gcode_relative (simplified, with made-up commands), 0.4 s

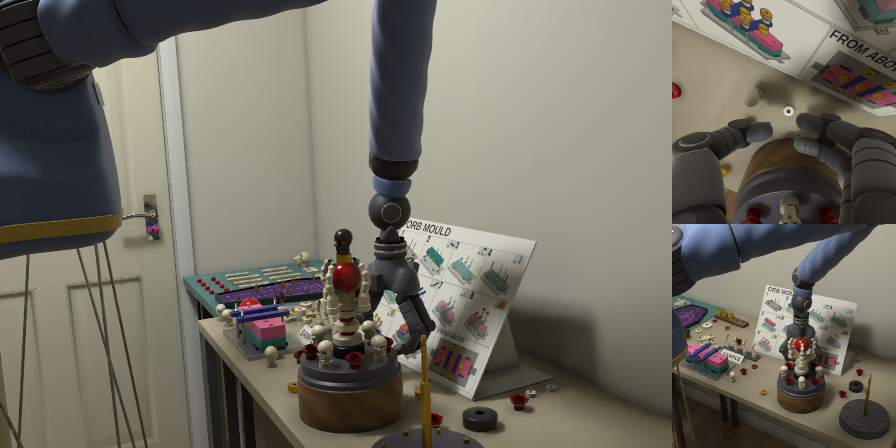R 619 -285 66, -1 1 -100, 43 -91 -1, 26, tips 0 -25 158, 15 23 160, -15 24 160. Base. Camera 52 -1442 505, 37 92 -15, 92 -38 -5

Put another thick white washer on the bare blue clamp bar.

G91 G1 X-0.7 Y-5.9 Z-8.4 A0.1 B-0.4 C4.0 S25.6
